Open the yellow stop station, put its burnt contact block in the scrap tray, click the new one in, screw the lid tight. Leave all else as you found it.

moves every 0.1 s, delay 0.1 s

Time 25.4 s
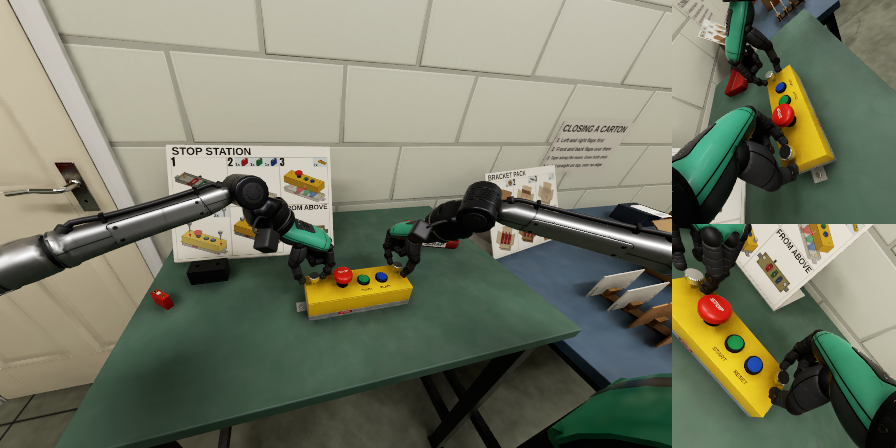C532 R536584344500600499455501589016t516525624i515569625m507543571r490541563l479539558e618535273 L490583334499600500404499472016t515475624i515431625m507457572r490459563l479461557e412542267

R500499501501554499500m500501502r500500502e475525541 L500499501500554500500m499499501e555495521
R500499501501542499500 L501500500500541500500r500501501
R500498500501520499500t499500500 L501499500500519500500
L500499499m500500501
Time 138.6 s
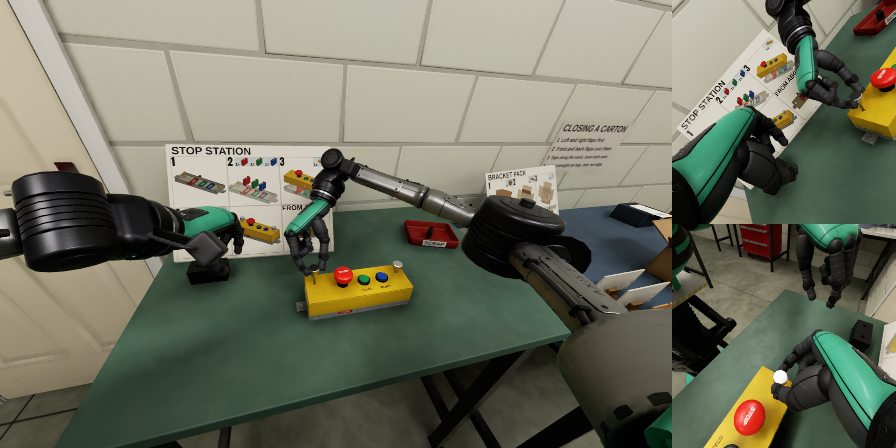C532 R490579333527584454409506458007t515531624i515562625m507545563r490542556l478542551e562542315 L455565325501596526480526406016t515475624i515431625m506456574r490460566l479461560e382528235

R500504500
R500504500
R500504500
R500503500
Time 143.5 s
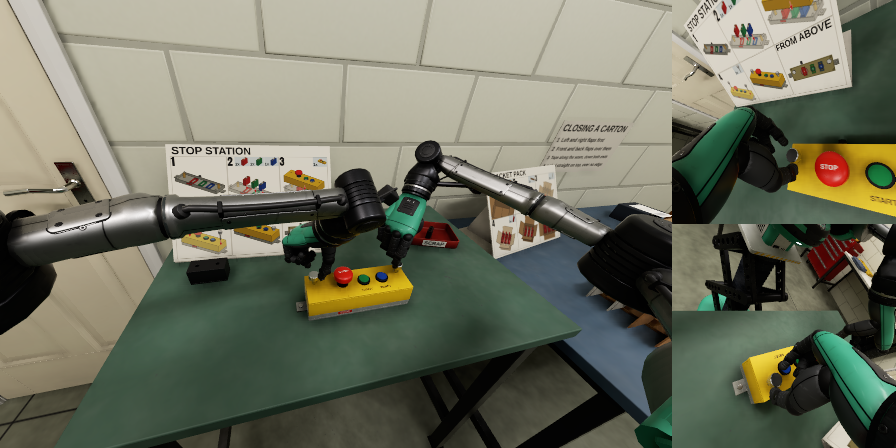C532 R537580344500600500443500418016t515525624i515569626m506544574r490541566l479539560e596540301 L491579334500600501571500429016t515475624i515431625m506456574r490460566l479461560e434526274

R500509500 L500509500
hold
hold
hold
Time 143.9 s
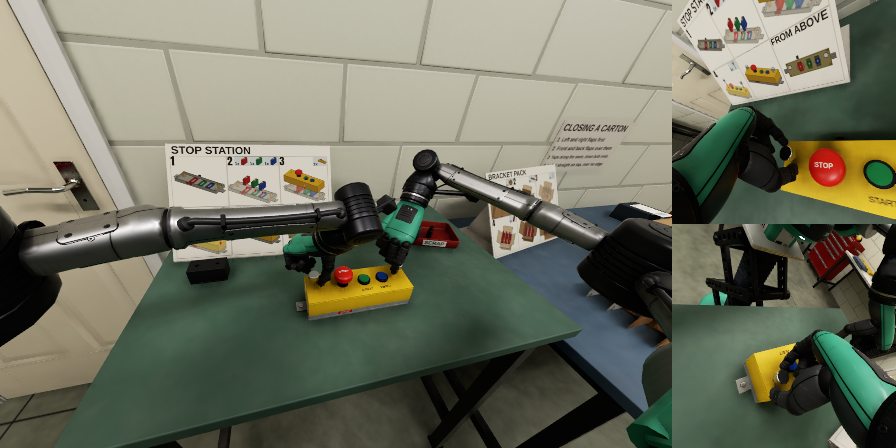C532 R537583344500600500443500418016t515525624i515569626m506544574r490541566l479539560e596541301 L491582334500600501571500429016t515475624i515431625m506456574r490460566l479461560e434528275

R499500499500494500500t500503500i500496500 L499500500500493500500t501498500i500502500
R499500499500488500500t500505500i500494500 L499500500500488500500t500496500i500505500
R499500500500490500500 L500500500500490500500
R499499500500495500500t500504500i500495500 L500500500500495500500t500497501i500505500
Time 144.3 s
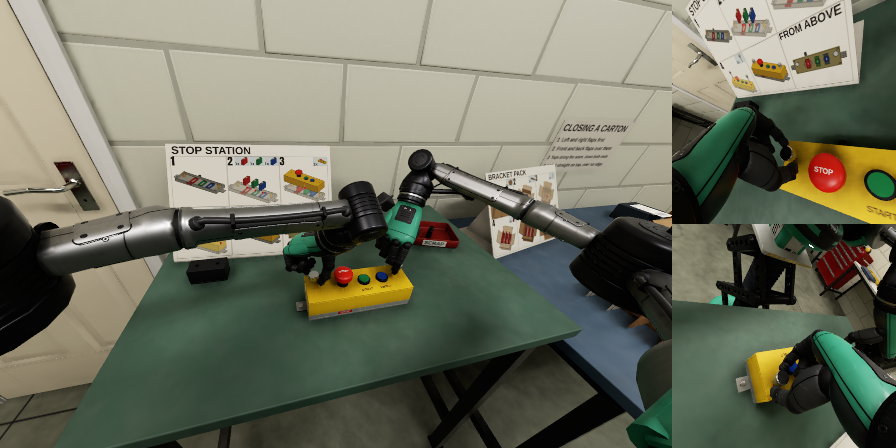C532 R537583344500600500452500412011t515528624i515565626m506544574r490541566l479539560e595541302 L491582334500600501578500437013t515473624i515434625m506456574r490460566l479461560e436529275

R500499499500498500500t500503499i500495498 L500499500500498500500t500497501i500504500
R500499499500502500500t501512496i502486495m500500497r500500498l500501498 L500499499500502500500t500497500
R500500500500518500500t502521493i504479492r500500497l501500497 L500500499500518500500t501496498i501506498
R500499500500536500500t502523492i504478491m500500497l501501497 L500500499500536500500t501488496i502515495m500500497r500499498l500500498e467493492
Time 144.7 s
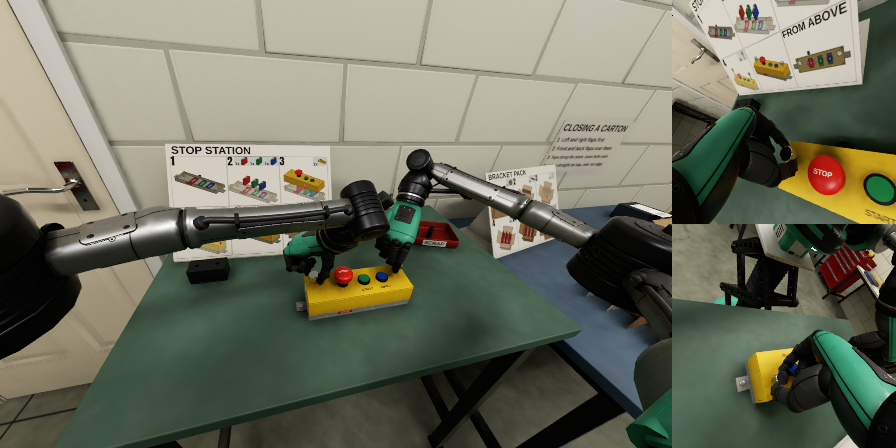C532 R536584344500600500451500413008t515530624i515562625m506544573r490541565l478539559e594542302 L491582334500600500577500436009t515470625i515436626m506456574r490460566l479461560e437529275

R500499500500547500500i504478491m500500497r500500497l501501497 L500499499500547500500t502480493i504522492r500500497
R501499500500552500500t504522492m500500497r500500497 L500499499500552500500t501478492i504522491m500500497l501500497
R501499500500554500500m500500497l500500498 L501499498500554499500t501478492i504523491m500500497r500500497l501499497e456506483
R501499500501554501500t507521492i499478491m500500497r500500497l500500498 L501499498500554499500m500500497r500500497
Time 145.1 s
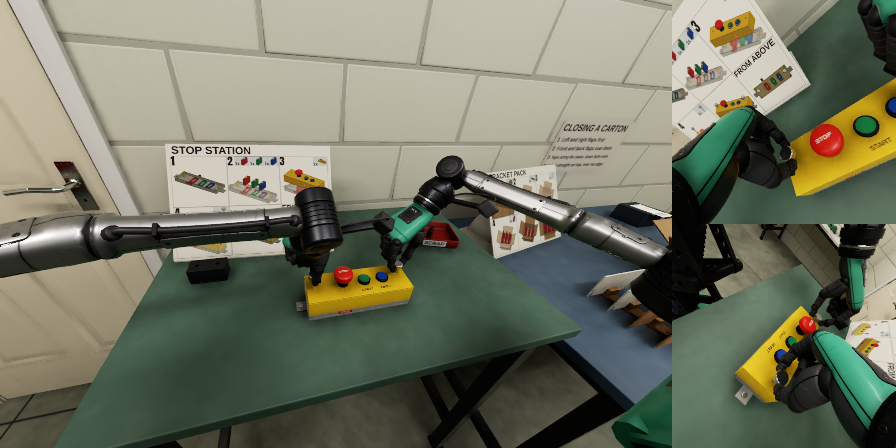C532 R536584344501600500406501465006t511532623i521561625m506544569r490541562l479540555e606541292 L491582334499600500517500401007t516469624i517438625m506456571r491460563l479461557e421528271

R501499499501553501500 L501499498500552499500i503524490m500500497l500500498e470510485
R501499499501551501500t509521492m500500497r500500497l500501498 L501499498500550499500m500500497r500500497l500500498
R501499500500549500500 L500499499500548499500
R501499500500548500500t504521492m500500497r499501498l500501498 L500498499500547499500t503479493m500500497r500500497l500499498
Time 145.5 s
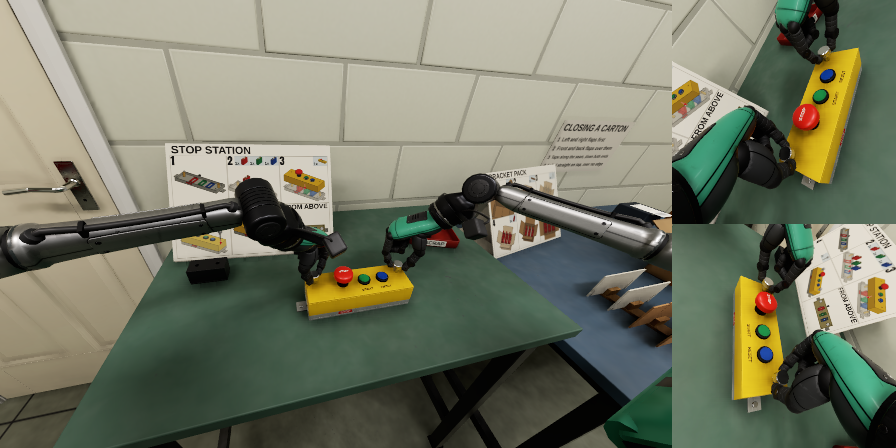C532 R537584344500600500408500539007t516531623i515562625m507544566r491541559l479541553e616538277 L491582334499600500445500417006t514468624i515438625m506456568r491460560l479460554e408532265

R501499499501547500500 L500498500500547499500
R500499499501547500500 L500498500500547499500m500500497r499499498l500499498
R500499499500548500500m500501499r500501499 L500498500500548499500
R500499499500551500500 L500498500500551500500e538507518
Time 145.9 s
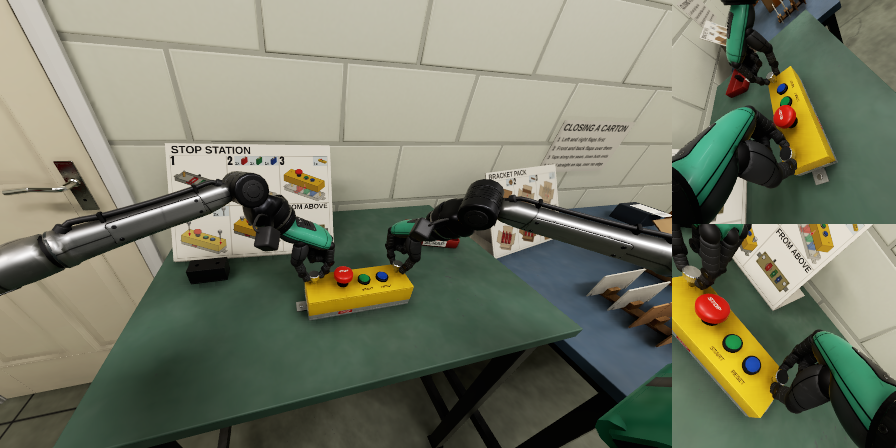C532 R537584344500600499455501589007t517531623i515562625m507544564r490541557l478541551e618536272 L490582334500600501404500471007t515468624i516438625m506456564r490460557l479459552e411541266

R500499499501552500500 L500498500500552500500t502479493i504523491m500499499r500498499l500499499
R499499499501550499500e476507539 L500498500500550500500e555489519
R499499499500540499500t501514496i503485495r500501499 L500499500500539500500t500486496i502515495r500499500e549482514
R499498500500515499500t500503499i500496499r500500499 L500498500500514501500t500496499i500503499m500501500r500501500l500501500
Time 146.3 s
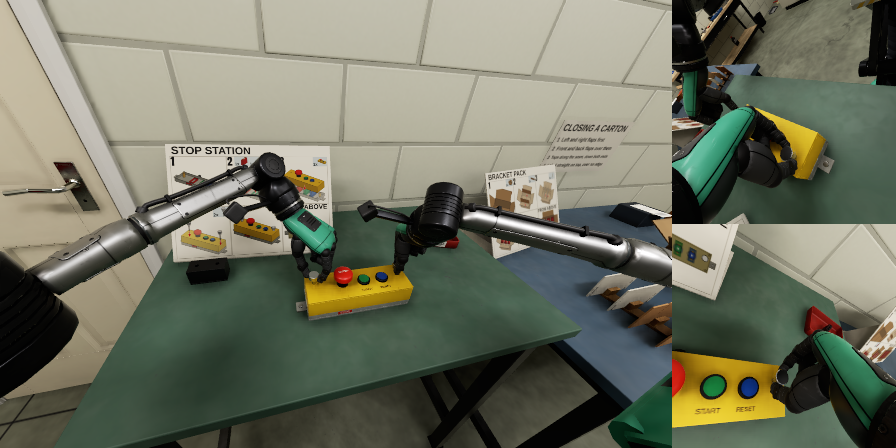C532 R536584344499600500525500597007t516531623i515562625m507545563r490542557l478541551e611539284 L491582334501600500410501543007t516469624i517438625m506455563r490458556l478458551e429542274

R500499499500488499500t501500500i500501500r500499500 L500498499501488501500t500500499i499499500m500501501l500501501
R500499499500465499500t501499500i500502500r500499500 L499499499501465501500t499501500i499498500r500501500
R500500499500452500500t500499500i500502500 L499500499500451501500t500501500i499498500e446496482
R500500499500448500500t500498500i500502500 L499500499500447500500t501501500i500498500
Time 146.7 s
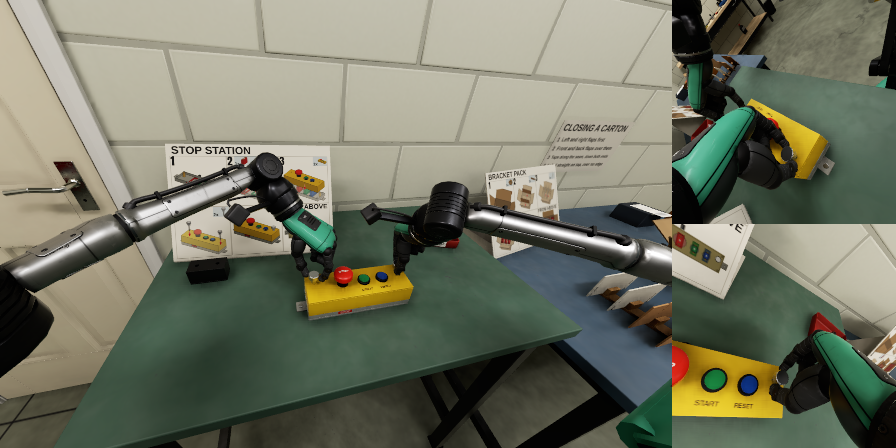C532 R536584344500600499500501600011t517529624i515564625m507545563r490541556l478541551e613539283 L491582334499600501402499518010t515471624i515436626m506456564r490459557l478459552e426540273

R501499500500448500500t500497500i500503500 L500500499500448499500t500504500i500495500m500500502r500501502l501500502e460480480
R501499500500452501500 L500501499500452499500m500500504r500501504l501502503e474469484
R500499501500456502500 L500501499501456499500i500497500l501501505
R500499501500458502500t499499500i500501500m500499505r500500503l500498502 L500500499501458500500m500500506r500500506
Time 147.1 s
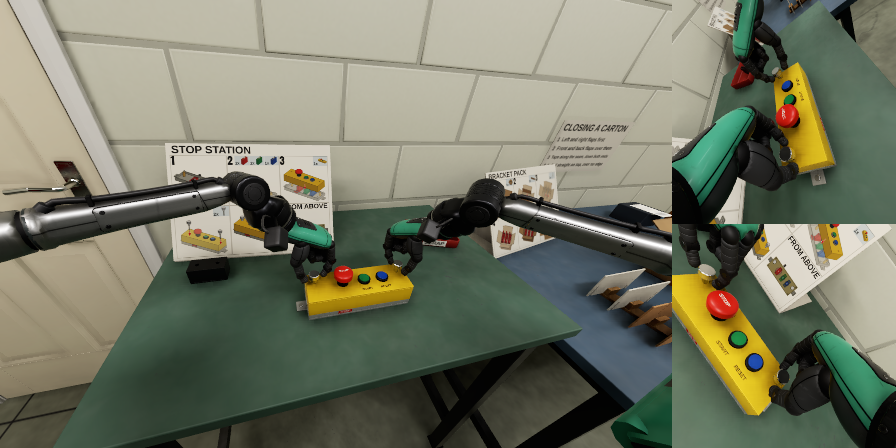C532 R537583344501600499433501574015t517526624i515567625m507545563r490541556l478541551e618537272 L491582334499600500415499447016t515474624i515431626m506456567r490460559l479460554e410531266

R500499500500458501500i500501500m500498507r500499504l500498505 L500500499500458500500m500500502l500500503
R500499500500457501500m500498508r500499508l500499504 L500500499500458500500m500500502e510479500
R500500500500453501500t499499500i500501500m500498504l500500503e493505513 L500500500500454500500m500500502r500500502l500500502e516491506
R499500500500448500500m500499503 L500500501500448500500r500500502
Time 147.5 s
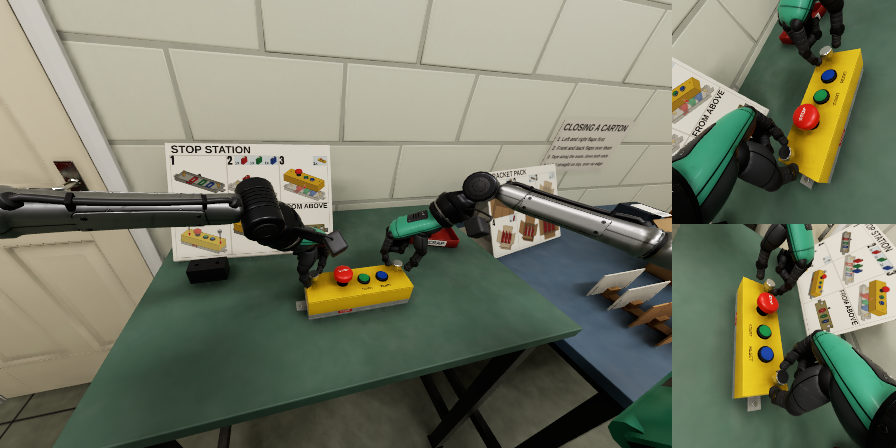C532 R537583344500600500402500520015t516526624i515568625m507543570r490540562l478540555e616538277 L491582334500600500462500408017t515475624i515431626m506456570r490460564l478461558e411518264

R499500500500446500500m500500502r500500502l500500502e473505539 L500499501501445501500m500500502
R499501500500445500500 L500502500500445501500m500500502e543494516
R500499501500445499500r500500501 L500499501500445501500m500500502
R499499500500448499500m499501501l501500502 L501498501500448501500m500500502e543522518
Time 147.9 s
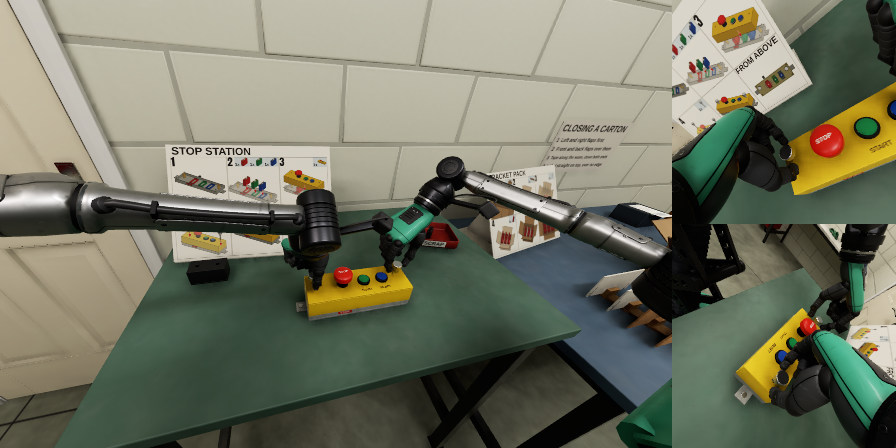C532 R536584344499600501417499444016t516525624i515569625m507542573r490540565l478540557e605541292 L490583334501600501540500408017t515475624i515431626m506457573r490460566l479460559e424516269

R499500500500466499500 L501500499500465501500e526527513
R500500500500486499500m500501501 L500501498499486501500
hold
hold
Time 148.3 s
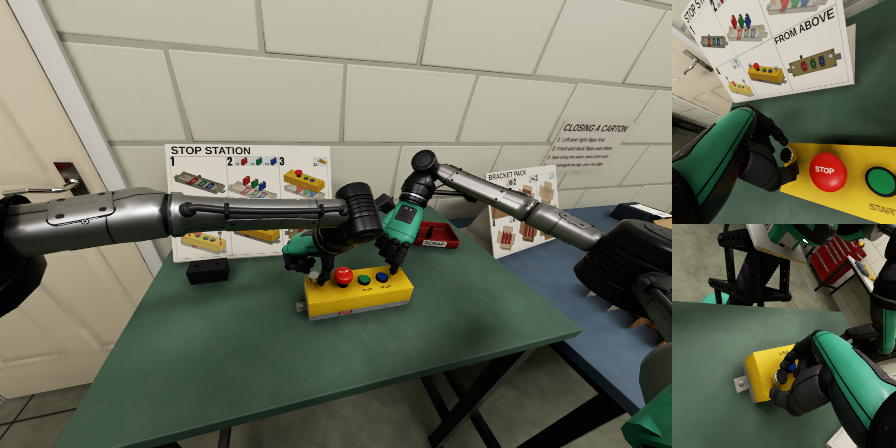C532 R536584344499600500447499415016t516525624i515569625m506543573r490540566l479540559e596542301 L491582334500600501573501432017t515475624i515431626m506457574r490460566l479460559e436522274

Rm500500501
hold
hold
R500500500 L500501500
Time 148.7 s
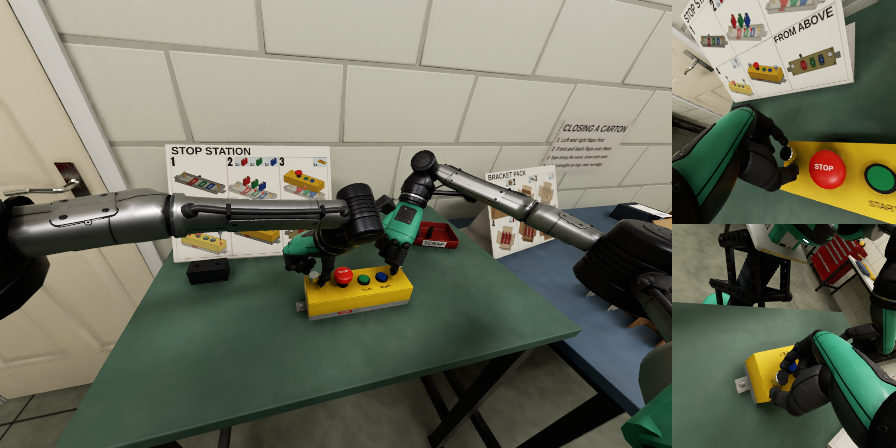C532 R536584344499600500446500416016t516525624i515569625m507543574r490540566l479540559e595542301 L491582334500600501573501432017t515475624i515431626m506457574r490460566l479460559e436522274

R500500500
hold
hold
R500500500500496499500t500503501i500495500 L500499500500495500500t500495500i500506500e503507502
R500499499500492499500 L500498499500492500500e504512503
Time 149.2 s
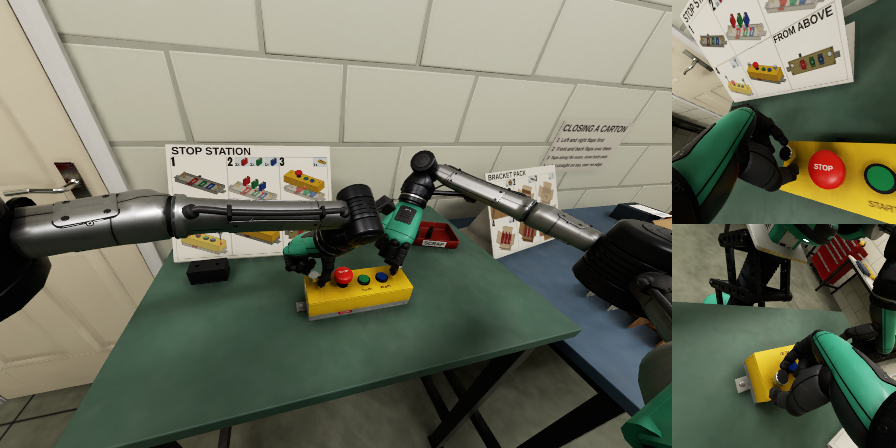C532 R536584344499600500446500416016t516525624i515569625m507543574r490540566l479540559e595542301 L491583334500600500573500432017t515475624i515431626m506457574r490460566l479460559e436523274

R500499500500493500500t500504500i500495500 L500499499500493500500i500506500
R500499500500496500500t499505500i500495500 L500499500500496500500t500496500i500502500
R500500499500498500500t499504499i500496499 L500499500500498500500t500495499i501508498r500500499
R500500499500502500500t500510497i501489497m500500498r500500498l500500499 L500499499500502500500t501486495i502516494m500500497r500500497l500500498e497503500
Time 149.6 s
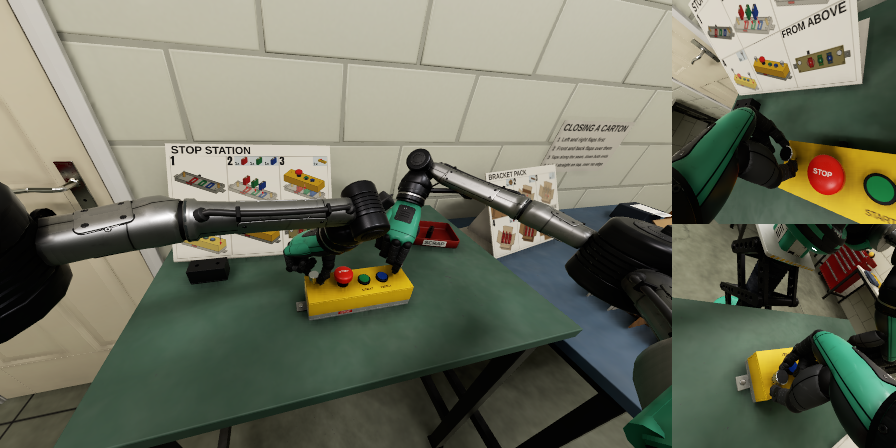C532 R537583344500600500454500411010t516529624i515565626m507543574r490540566l479540559e594542302 L491582334500600500579500439010t515471624i515436626m507457574r490460566l479460559e438526275

R500500500500518500500t502518494i503482493m500500497r500500497l500500497 L500500500500518500500t502478491i504524490e481510498
R500500500500535500500t503523491i504478491 L500500500500535500500m500500497r500500497l501500497
R500499500500547500500t503521492m500500497r500500497 L500499499500547500500t502478492i504523491m500500497r500500497
R501499500500552500500t503523492i504478491m500500497r500500497l501501498 L501499499500552499500m500500497r500500497l501499498
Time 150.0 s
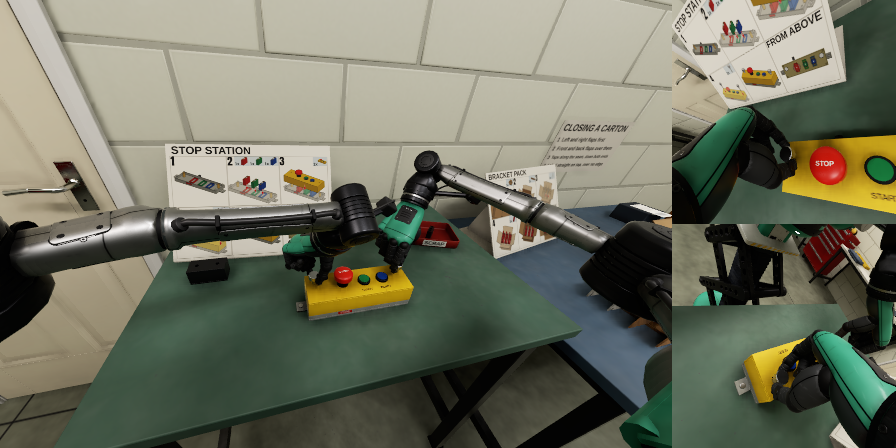C532 R536584344500600500433500425006t515531624i516562625m507543572r490540563l479540557e598542299 L491582334500600500561500421007t515469623i516438625m507457571r490460563l479460557e431528274

R501499500500554501500m500500497l501501498 L501499498500553499500m500500497r500500497l500499498e456504483
R501499500500555501500t503522492m500500497r500500497l501501498 L500499498500554499500m500500497r500500497l500500498
R501499499501553501500m500500497l500500498 L500499498500552499500m500500497l500500498
R501499499501550500500m500500497r500501497l500500498 L500499499500550499500m500500497r500499498l500499498e478513488
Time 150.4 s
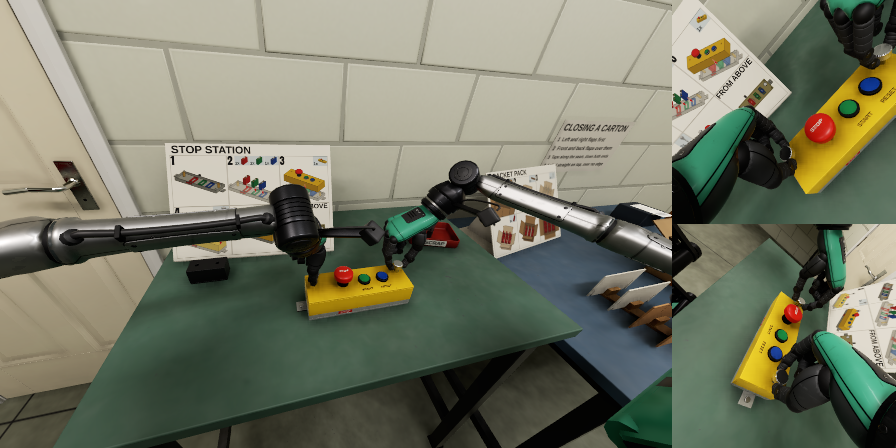C532 R537584344501600499400501494006t514532624i518562625m507543568r490540560l479541554e612539284 L491582334499600500487500401006t516468623i515437625m507456568r490460560l479460554e413530267

R501499499500549500500 L501499499500548499500
R501499499500548501500t505522492m500500497l500501498 L501499499500547499500m500500497r500499498l500499498
R500499499501547500500t506522492r499501498 L500498500500547499500
R500499499501547500500 L500498500500547499500
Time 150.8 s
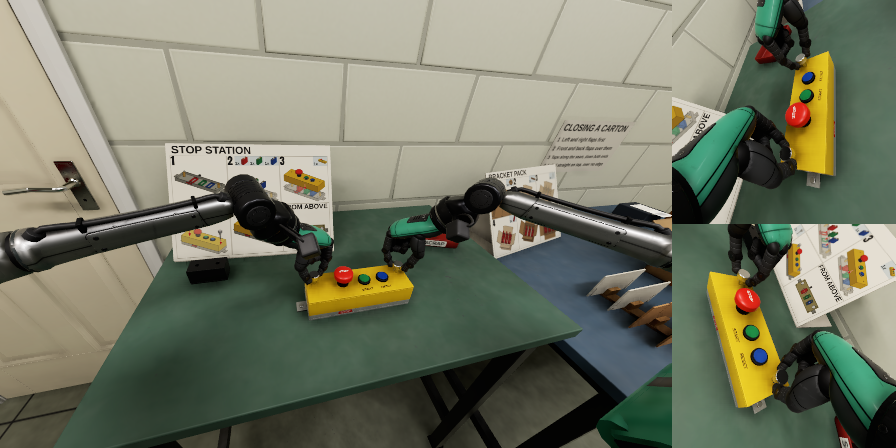C532 R537584344500600499421501562006t514532624i518562625m507543565r490541558l479541552e618536273 L491582334499600500425499434006t516468624i515437625m507456565r491459558l478459552e408537265

R500499499501548500500m500501499r499501499 L500499500500548499500m500499499r499498499e526509515
R500499500500551500500 L501498500500551500500
R499499500500553500500e482507535 L501498500500552500500
R499499500501550499500 L501499500500550500500e555492518
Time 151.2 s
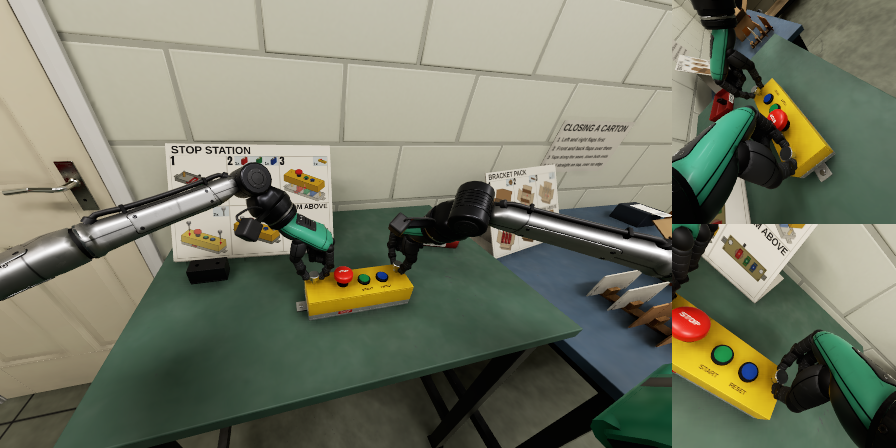C532 R537584344499600499481501598007t515532624i518562625m507544563r490542556l478542551e616538276 L491582334499600500400499500007t516469624i515438625m507456563r490458556l478458551e418542270

R499499500501539499500t504515495i500485495 L501498500500539500500t500485496i502515495
R499499500501515499500t501504499i500497499 L500498500500514501500t500496499i501504499e520492505
R499499500500489499500t501500500i500501500 L500499499500488501500t499500500i500499500
R499499500500466499500t500499500i501502500 L500499499501465501500t499501500i500498500
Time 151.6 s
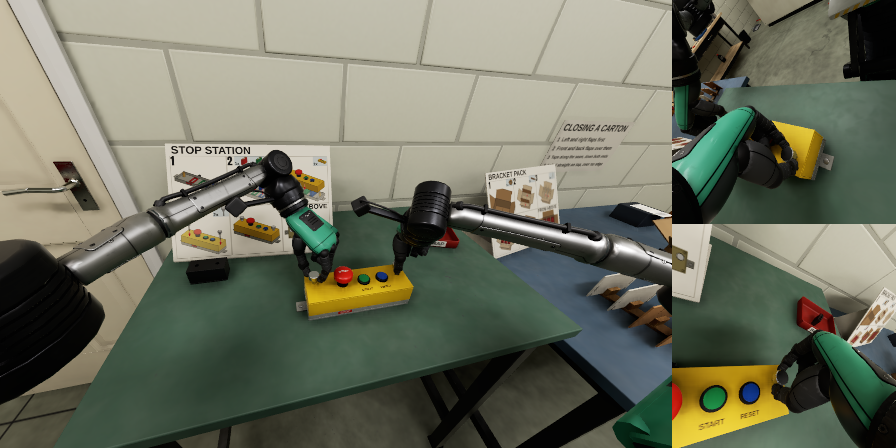C532 R537584344499600500532500595008t514530624i517562625m507544563r490542556l478542551e609540287 L491582334501600500413501549008t517470624i515438625m507455562r490458556l478458551e435539275

R500500500500452500500t500499500i501502500 L500499499500452500500t500501500i500498500e446497482
R501500500500447500500t500498500i501502500 L499500499500448500500t501502500i500497500
R502499500500448501500t500497499i501503500 L500500499500448500500t501503499i500496500
R501499500500451502500t500498500i500502500 L500501499500451499500m500500501e473474484
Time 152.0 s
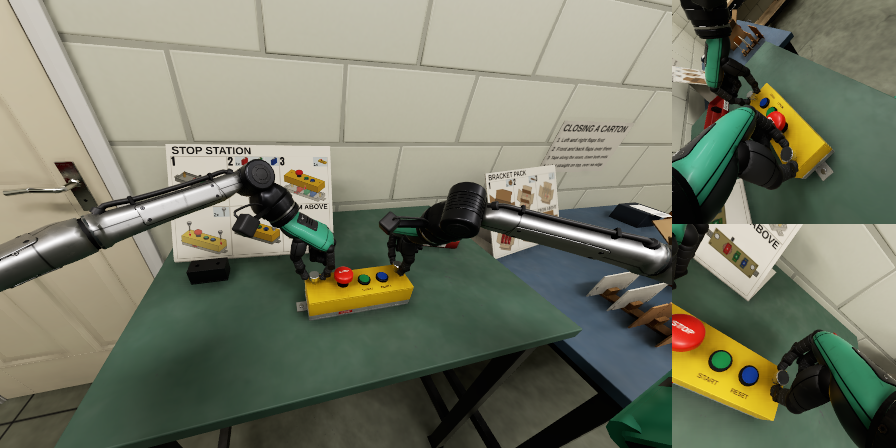C532 R536584344501600499471501596011t515528624i519565625m507544563r490542556l478542551e617537276 L491582334499600500401499489012t516472624i515435625m507455562r490458556l478458551e416538269

R500499501501454502500t500497500i499502500m500499504r500499502l500499502 L500500499501454499500t499502500m500501505r500501502l500501504
R500499501501457501500i497501500m500499507r500499506l500499503 L499500499501457500500m500502507r500502506l500501503
R500499500500458501500i497502500m500498507l501497504 L500500499500458500500i500499500m499501509r500501505l501502506e502477497
R500499500499457501500m500500506l501499505 L500500500500457500500l501501504e506496503
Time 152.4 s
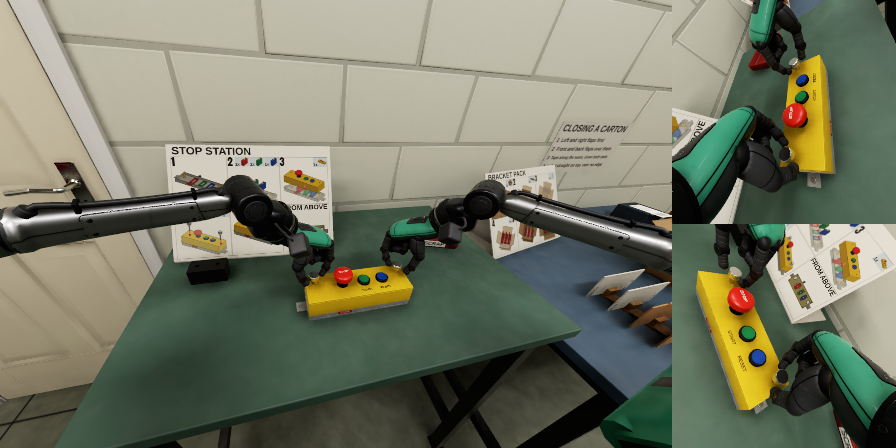C532 R537584344501600500417500556015t515525624i518567625m507543567r490541558l478541553e618537274 L491582334499600500430500428016t516475624i515432625m507457567r490459558l478459554e408526264

R499500500500452500500m500500504r500500502l500500503 L500500501500453500500t499500500m500499504r500500502l500500503e514502509
R499500500500448500500i499501500r500500502l500500503 L500499501500448500500r500500502l500500502
R500500500500446500500m500500502r500500502e473506538 L500500501500445501500m500500502r500500502l500500502
R500499500500445500500t500502500i499499500r500500503l501499502 L500500501500445502500t500498500i500502500r500501504l501501502
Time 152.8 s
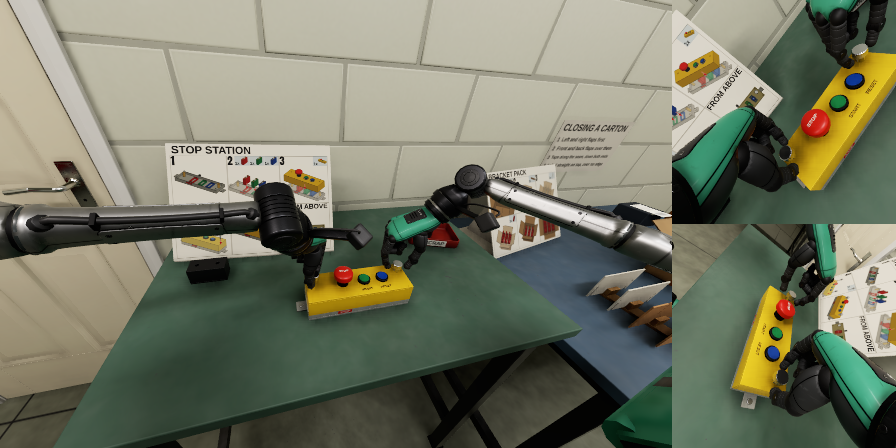C532 R537584344500600500401500489016t515525624i516569625m507543573r490541563l478540557e612540284 L491582334501600500492500400016t515475624i515431625m507457573r490459562l478460558e414523267

R500499500500445500500t500504500i500496500 L500499500500445502500t500496500i500504500
R499501499499448499500 L501499500500448501500e544520516
R499500499499463499500t500503500i500496500m499501501 L501499500500463501500t500496500i500504500e532526512
R499499500500480498500t500503500i500496500e486498511 L500501499499480501500t500497500i500505500
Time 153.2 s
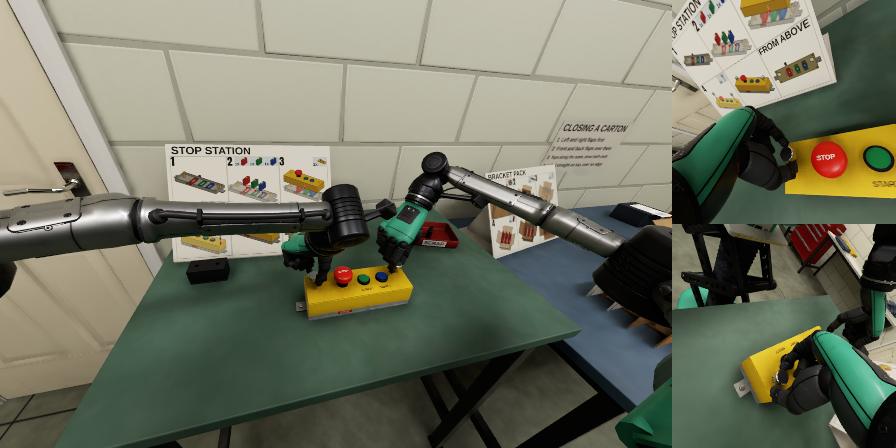C532 R536584344498600500438499422012t515528624i515566625m507543574r490541566l479539559e597542299 L491582334501600501566500424012t515472624i516434625m506457574r490460566l479461560e432525274

R500499499500491498500i500496500 L499500498499490501500t500499500i500502500
R500499499500499499500t500503500i500501500 L500499498500498501500t500494498i500506498m500500499r500499499l500500499
R501500500500517500500t501506499i501493498m500500499r500500499 L500500499500517500500t501486496i502514495m500500497r500500497l500500498
R501500500500535500500t501516495i502484495m500500497r500500497l500501498 L500500499500536500500t502478492i504522491l501500497
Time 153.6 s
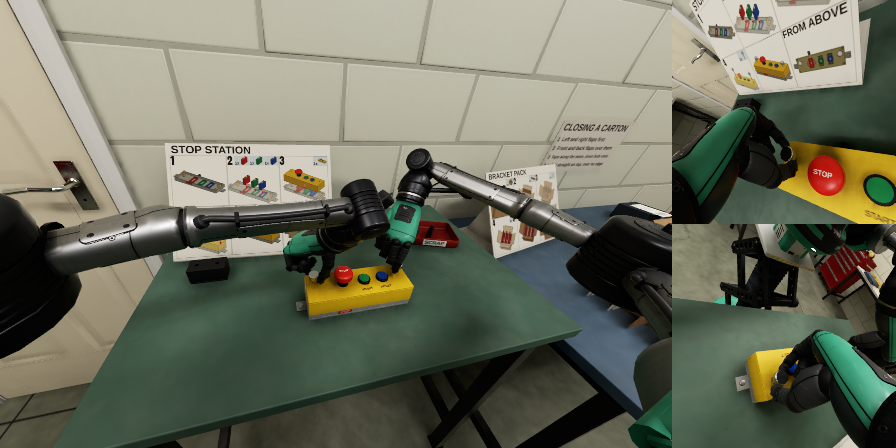C532 R536583344500600500453500412010t515529624i515564626m506544575r490541566l479539559e594541302 L491582334500600501579500438009t515470624i516436625m506457574r490460566l479461560e437529275

R500500499500547500500t502522492i504476491l501500497 L500500499500547500500m500500497r500500497
R500499499500552500500m500500497r500500497 L500500499500552500500t502478492i503522491m500500497r500500497l501499497e456500485
R501499500500554500500t503522492m500500497r500500497l501501497 L500499499500554500500i502521492m500500497r500500497
R501499500500554500500m500500497l501500497 L500499498500554499500m500500497r500500497l500500498
